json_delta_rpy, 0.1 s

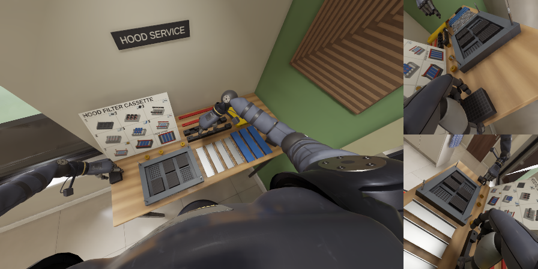R 476 -170 138, 0 0 -100, -7 100 0, 42, tips 15 8 124, 15 86 125, 6 44 74, -10 40 66, -22 39 60. L 447 359 27, 0 0 -100, -11 99 0, 42, tips 15 -7 124, 15 -86 125, 6 -44 74, -10 -40 66, -21 -39 59. Base. Head -18 58. Camera 116 -21 746, 50 -16 -85, -31 -95 0

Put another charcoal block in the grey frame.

{"right": {"grip": 0.43}, "left": {"grip": 0.36}}
